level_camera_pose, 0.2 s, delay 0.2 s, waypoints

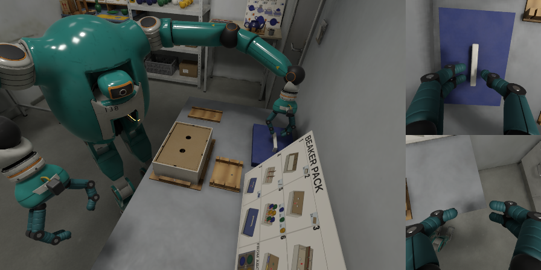R -259 457 208, 42 88 -24, -41 -5 -91, 53, tips 0 -36 133, 12 34 134, -12 35 134. L 334 553 645, -3 98 -20, -98 1 20, 26, tips 0 22 146, 12 -21 146, -12 -21 147. Base. Camera 645, 2 67 74, 100 -3 0
R435614302542588476459495409053t500500500i500500500m500500500 L583638411497598480402501520026t500500500i500500500m500500500 B500500500

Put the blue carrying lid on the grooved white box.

R435615301541588476459495409054 L583638411497598480402501519025i500500501
